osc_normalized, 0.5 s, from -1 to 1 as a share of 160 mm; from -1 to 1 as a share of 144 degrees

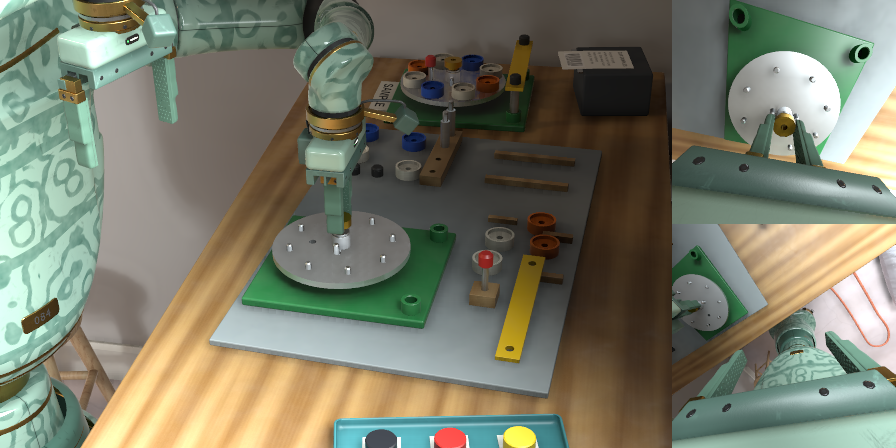R 348 11 295, 0 0 -100, 0 -100 0, 110. L 429 268 89, 0 0 -100, 33 -94 0, 27. Base. Camera 1135 -723 794, -50 70 -51, 82 57 -4

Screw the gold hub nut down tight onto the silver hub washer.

[0.000, 0.000, 0.000, 0.000, 0.000, 0.000, -1.00, 0.002, 0.000, -0.001, 0.002, 0.002, -0.408, 0.67, 0.000, 0.000, 0.000]
